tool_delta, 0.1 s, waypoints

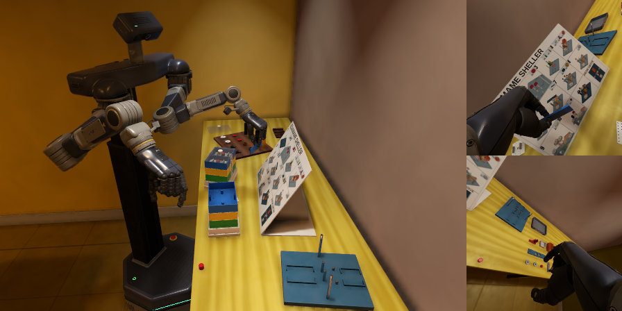R -179 459 645, -8 97 -22, 95 1 -32, 39, tips 15 9 124, 15 84 125, 6 43 74, -10 40 66, -22 39 60. L 95 569 1203, 6 100 -4, -87 7 49, 0, tips 15 -38 124, 16 -52 126, 6 -45 65, -10 -42 57, -22 -41 52. Base. Camera 795, -1 46 89, 100 2 0

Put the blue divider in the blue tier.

R501500500500499499499t500499500i500499500m500500500r500500500l500500500 L549502499499501518500t501493498i501508497m500500501r500501500l500500501 B500500500
